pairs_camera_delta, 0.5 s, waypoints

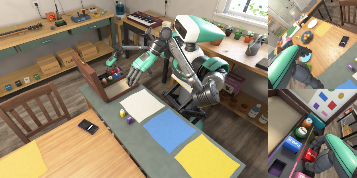R -198 -159 1478, 3 73 68, -79 43 -43, 41, tips 15 18 125, 24 74 126, 6 74 125, -10 43 56, -22 42 51. L 30 -49 743, 3 73 68, 89 -33 31, 96, tips 15 12 123, 21 -106 124, 4 -106 125, -13 -107 122, -28 -104 102. Base. Camera 1717, -4 -73 -68

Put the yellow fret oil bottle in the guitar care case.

R: position x=+2 y=-34 z=-46 rotation rx=+0.1 ry=+0.0 rz=+0.0 grip=+1 thumb thumb_x=+0 thumb_y=+1 thumb_z=+0 index index_x=+0 index_y=+1 index_z=+0 middle middle_x=+0 middle_y=+0 middle_z=+0 ring ring_x=+0 ring_y=-2 ring_z=+6 little little_x=+0 little_y=-2 little_z=+5 | L: position x=+0 y=+0 z=+0 | base forward=+0 left=+0 turn_left=+0.0
